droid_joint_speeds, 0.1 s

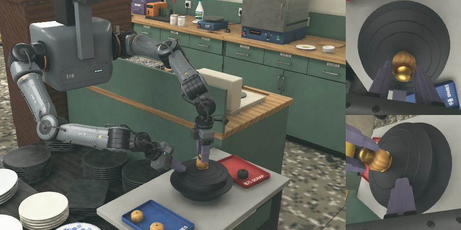R joints 49 5 -38 60 -58 -22 -103, 635 98 125, 28 72 -63, 50 -67 -55, 0. L joints 97 4 -124 36 -75 31 11, 663 179 166, 0 1 -100, 92 -39 -1, 39. Torso joints 407. Base. Camera 1699 -789 921, -72 57 -39, 62 79 1

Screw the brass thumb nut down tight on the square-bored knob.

[0.00, 0.00, 0.00, 0.00, 0.00, 0.00, 0.00, 0.99, -0.02, 0.04, 0.11, 0.02, -0.05, -0.09, 2.03, 0.58, 0.000, 0.000, 0.000, 0.00]
